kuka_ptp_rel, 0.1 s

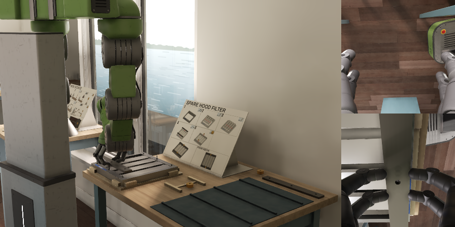R joints -58 1 24 83 127 139 15, 299 149 58, 0 -1 -100, -98 17 0, 28, tips 19 -22 130, 18 22 130, -18 22 129, -18 -22 130. L joints 62 -16 67 62 119 149 134, 270 553 148, 0 0 -100, -23 -97 0, 126, tips 18 74 147, 18 -74 147, -18 -74 147, -18 74 147. Torso joints 791. Base. Camera -784 -1225 626, 71 68 -20, 69 -73 0

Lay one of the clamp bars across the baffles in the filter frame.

R: PTP_REL {A1 -0.15, A2 -0.02, A3 -0.05, A4 0.03, A5 0.06, A6 -0.08, A7 0.21}
R: GRIP(13.7)
